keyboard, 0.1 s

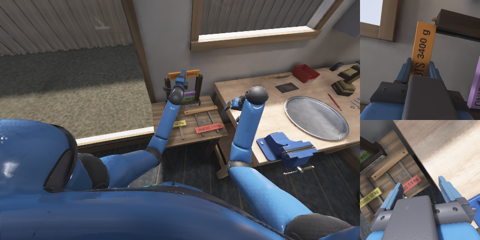R 318 537 438, 8 90 42, 97 2 -22, 94. L 24 475 676, 22 0 98, 1 100 0, 44. Camera 763, 0 83 56, 100 0 0

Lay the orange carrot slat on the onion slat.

L> f10 x10
